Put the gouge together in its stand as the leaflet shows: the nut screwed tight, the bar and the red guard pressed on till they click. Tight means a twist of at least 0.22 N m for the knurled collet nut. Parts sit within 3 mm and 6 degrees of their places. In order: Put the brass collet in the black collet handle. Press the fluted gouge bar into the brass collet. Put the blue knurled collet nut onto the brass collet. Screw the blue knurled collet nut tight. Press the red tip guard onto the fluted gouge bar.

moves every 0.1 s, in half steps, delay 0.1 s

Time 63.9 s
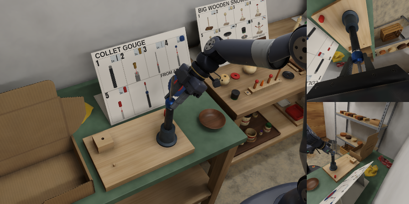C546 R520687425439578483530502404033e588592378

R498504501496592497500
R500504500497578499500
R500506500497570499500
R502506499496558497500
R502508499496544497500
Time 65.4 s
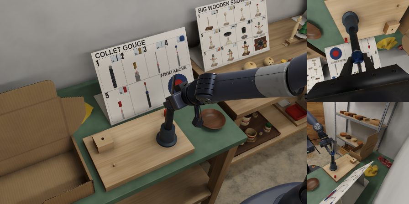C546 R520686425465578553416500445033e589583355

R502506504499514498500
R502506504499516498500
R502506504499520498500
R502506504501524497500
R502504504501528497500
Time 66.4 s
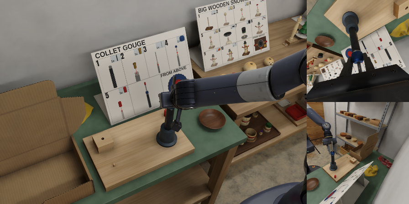C546 R521687425491578562401500487033e582585355

R505504502499570498500
R504504500501546497500
R504504500499526498500
R504504503499520498500
R504504503499520498500
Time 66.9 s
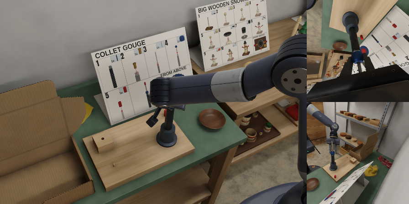C546 R521687425519578560405500531033e571591358

R503504501499518498500
R503504501499524498500
R504504500499534498500
R504504500499536498500
R503504501499526498500
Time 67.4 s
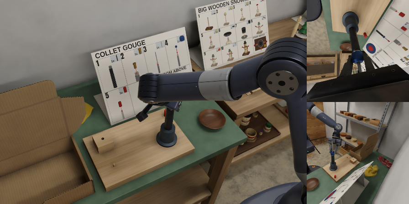C546 R522687425534578553416500554033e566595360

R503504501499518498500
R504504500499516498500
R504504500499516498500
R504504500499516498500
R504504500499516498500
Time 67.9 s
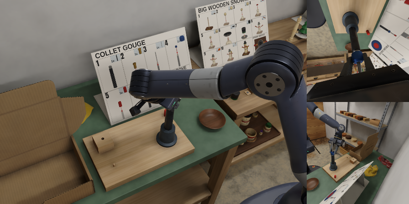C546 R522687425542578547426500567033e562598363

R503502501499516498500
R502498499500496500500
hold
hold
hold
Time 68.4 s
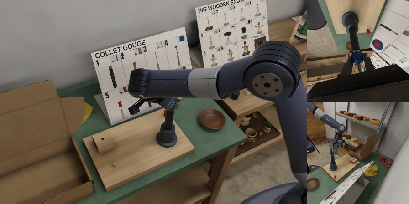C546 R522687425543578546428499569033e561599363

hold
hold
R504502500499514498500
R504504500497526499500
R504504498497536499500
R503504496499540498500
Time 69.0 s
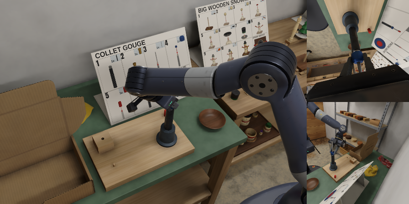C546 R522687425547578541434500576033e559601365

R504504498499542498500
R503504496497540499500
R502498499500494500500
hold
hold
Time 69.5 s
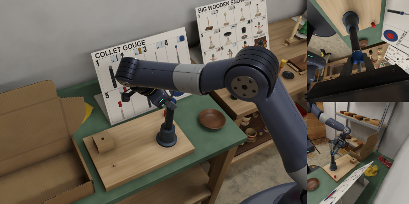C546 R522687425556578529454501589034e556606369

hold
hold
R502498499500500500517
hold
hold
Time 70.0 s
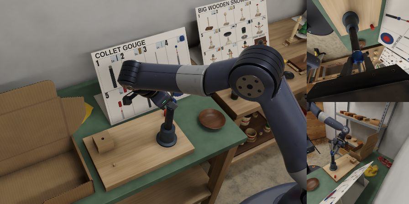C546 R522687425555578531450501586038e556605368

hold
R499498498500498500500
R481496489500488500500
R460490477500476500500
R438472463501460502500
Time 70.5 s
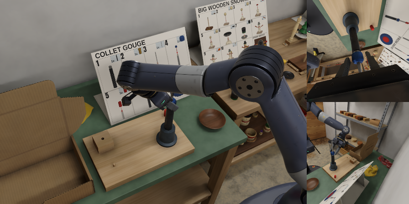C546 R520687424554578533447501585050e556605367

R430454456501448502490
R444430458500440500500
R465410468500436500500
R485404487500434500500
R497414504500434500500
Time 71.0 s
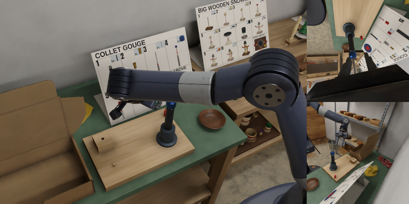C546 R504672415532577555413501550040e561596355

R504428522498432501500
R511442537496432502500
R518454551495432503500
R523464556494434501500
R523476558496438500500
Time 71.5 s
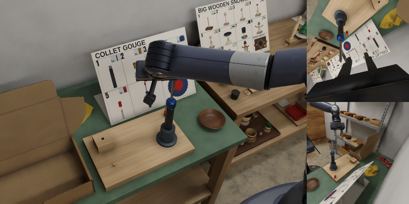C546 R506654422493579561401500488040e583584350

R523484558496444500500
R524492555496450497500
R525498552497452499500
R527510551497454499500
R528522549497454499500
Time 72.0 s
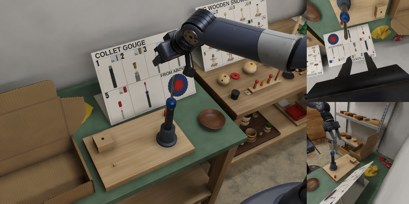C546 R512650437465581547419500441040e593582354

R530540543499454498500
R531558541500456500500
R532578534501460502500
R531594527501464502500
R527600518501472502500
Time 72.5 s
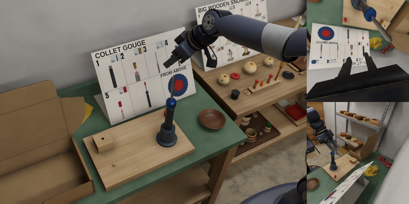C546 R520663449451582529449500414040e593585365

R526602512501480502500
R523606507502484504500
R521604501502488504500
R519604498504490503500
R516604497504492503500
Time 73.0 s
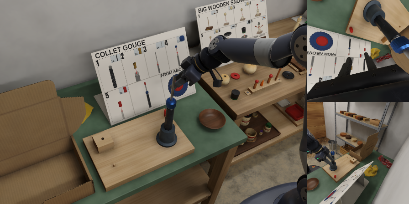C546 R527692452444581520466499406040e589593380

R513600498502494504500
R506594499501494502500
R498572501501496502500
R492554502
R490534503
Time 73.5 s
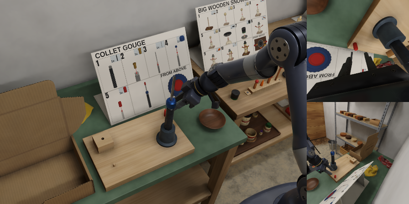C546 R529718452442579517472500404040e585605394

R492518502
R496508500
hold
hold
R502498499
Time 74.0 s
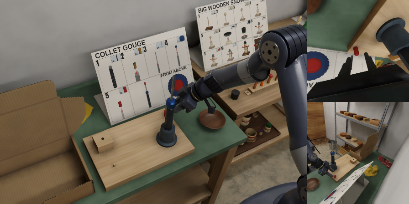C546 R527724453442579517472500404040e582609397

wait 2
R495516504500500500490
R487532511
R480538510
R479532508
R487522504
R494508501
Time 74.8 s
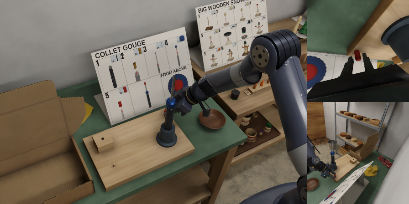C546 R523732455442579517472499404030e578615402

hold
hold
R502498499500500500470
hold
hold
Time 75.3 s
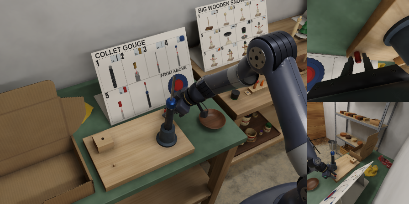C546 R522733455442579517472500404030e578616402

hold
hold
hold
R504478498
R504452498
R503424496500502500500
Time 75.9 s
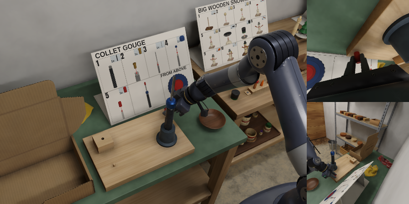C546 R522730455442579517472500404017e578615401

R500408496500504500500
R502398495500508500500
R502398495500510500500
R502396495500510500500
R502396495500510500500
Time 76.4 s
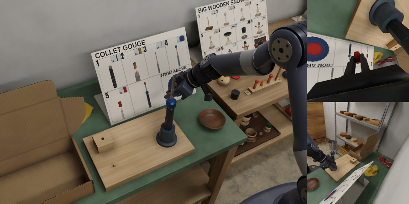C546 R522704454443579521465500406017e583601389

R503398492500510500500
R503398492500512500500
R502398490500512500500
R500402487499510498500
R500400482499512498500
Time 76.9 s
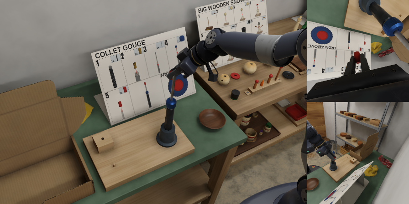C546 R522677452445579527456500410017e590589374

R501400479500512500500
R501402470500512500500
R501408462500514500500
R500420445500514500500
R498438432500512500500
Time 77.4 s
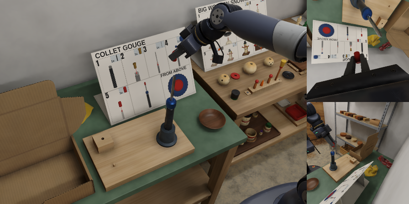C546 R521651444449579534445500416017e597582359

R497466426498512501500
R498494428500510500500
R500516445500506500500
R500524467
R501524484
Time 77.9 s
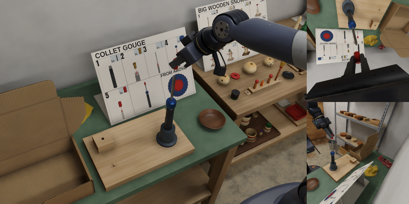C546 R520647427452579538438500421017e604579345

R501516493
R501508497
R500504500
hold
R503500501
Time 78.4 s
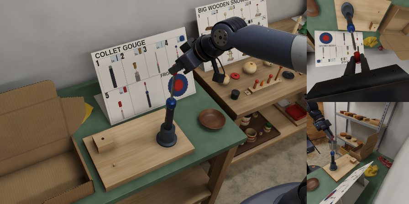C546 R520650425452579538438500421017e604579345

hold
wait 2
R504508500
R505518502
R505528502
R503530501500502500500
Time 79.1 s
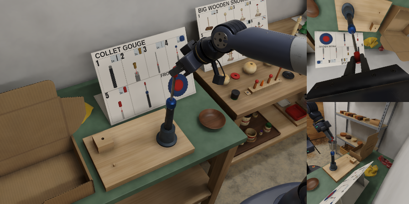C546 R520653426452579538438500421017e604579345

R503530501
R502526499
R502522499
R502518499
R502520499
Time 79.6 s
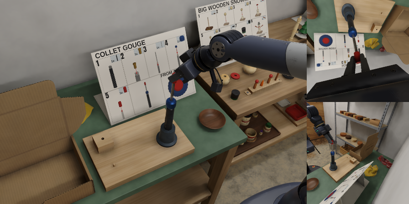C546 R520659426451578539438500422017e602579347

R502522499
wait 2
R502510499
R502502499
R501498502
R501496502
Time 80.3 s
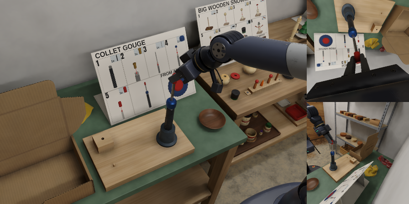C546 R521659426452579539438500422017e603579346

R502496499
hold
hold
hold
R502498499500500500500
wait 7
R502498499500500500525
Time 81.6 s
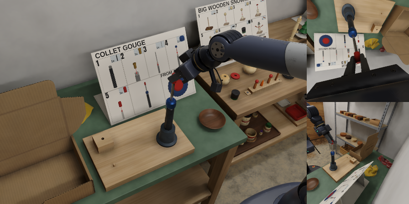C546 R520659426452579538438500422017e602579347

hold
hold
hold
hold
hold
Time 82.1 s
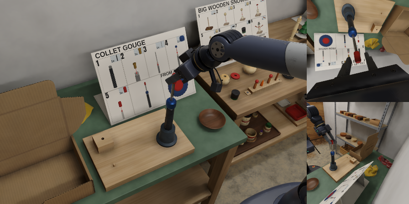C546 R520659426452579539438500422042e602579347

R505498497500500500528
R519490489
R533480477
R551468462498500501500
R561462452
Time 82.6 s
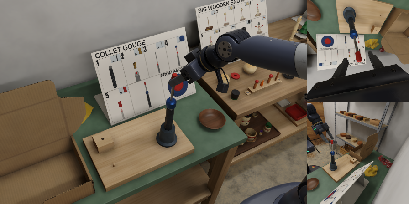C546 R525656422452579538438500422068e606579343

R563460452
R559462456
R542472468
R528482480
R515492490
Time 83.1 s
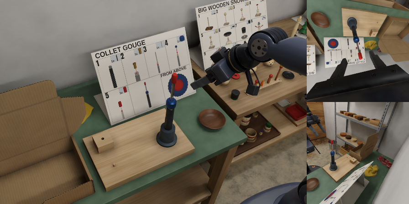C546 R539646411452579538438500422070e620579327

R507496497
hold
hold
hold
hold
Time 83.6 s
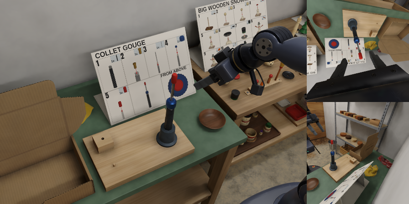C546 R540646410452579538438500422070e622579325

hold
hold
hold
hold
hold
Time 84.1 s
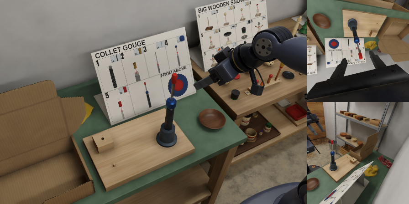C546 R540646410452579538438500422070e622579325

done
